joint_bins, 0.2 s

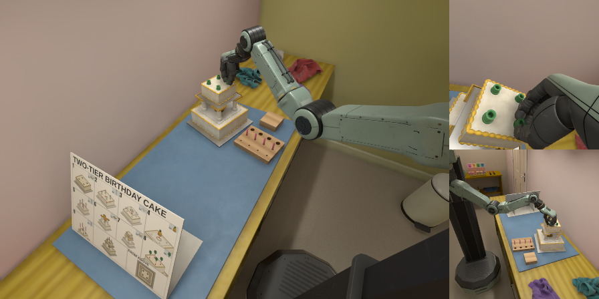R joints -61 52 65 -4 -76 6, 465 705 270, 4 6 -100, 58 81 7, 7, tips 19 41 148, 31 69 150, 8 67 150, -14 51 68. Torso joints 679. Base. Camera -300 294 790, 57 32 -75, 49 -87 -1

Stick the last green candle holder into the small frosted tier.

128 127 131 128 126 128 0 128 128 128 128 128 128 128 128 128 128 128 128 128 128 128 128
